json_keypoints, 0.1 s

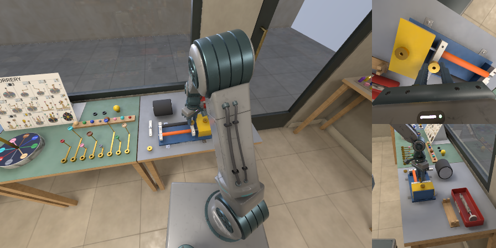R 490 130 97, 0 0 -100, -67 74 0, 27. Base. Camera -1 152 694, 62 1 -79, 2 -100 0
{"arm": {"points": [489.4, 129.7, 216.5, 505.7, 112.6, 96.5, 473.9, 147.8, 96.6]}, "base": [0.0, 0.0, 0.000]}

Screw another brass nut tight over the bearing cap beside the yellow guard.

{"arm": {"points": [489.6, 128.8, 215.4, 513.4, 112.9, 95.4, 466.3, 145.8, 95.4]}, "base": [-0.2, 0.0, 0.000]}
